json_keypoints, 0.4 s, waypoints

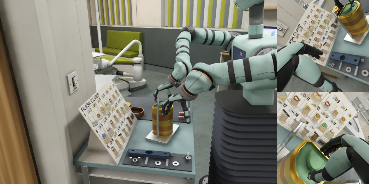R 482 95 951, 0 -1 -100, 93 -38 0, 52, tips 13 7 105, 18 72 105, 3 72 105. L 438 400 1019, 1 -1 -100, -77 64 -1, 81, tips 13 10 103, 18 -89 104, 3 -90 105. Base. Camera 500 1138 1396, 10 -93 -35, -100 -9 -4
{"right": {"points": [482.6, 95.9, 1070.9, 448.7, 108.5, 950.9, 515.7, 81.1, 950.9], "thumb": [12.8, 7.0, 104.6], "index": [17.5, 72.0, 105.4], "middle": [3.4, 71.9, 105.4]}, "left": {"points": [437.1, 400.9, 1138.5, 399.1, 432.2, 1018.1, 476.6, 368.1, 1018.9], "thumb": [12.7, 10.3, 103.3], "index": [17.8, -89.1, 104.3], "middle": [3.5, -89.6, 105.2]}, "base": [0.0, 0.0, 0.000]}

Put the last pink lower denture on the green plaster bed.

{"right": {"points": [457.4, 53.4, 1131.6, 410.1, 61.1, 1011.5, 505.2, 43.9, 1011.8], "thumb": [12.7, -5.3, 104.5], "index": [17.5, 84.0, 105.4], "middle": [3.5, 83.9, 105.4]}, "left": {"points": [436.6, 400.5, 1138.8, 398.7, 432.0, 1018.4, 476.2, 367.8, 1019.3]}, "base": [0.1, -0.2, 0.000]}
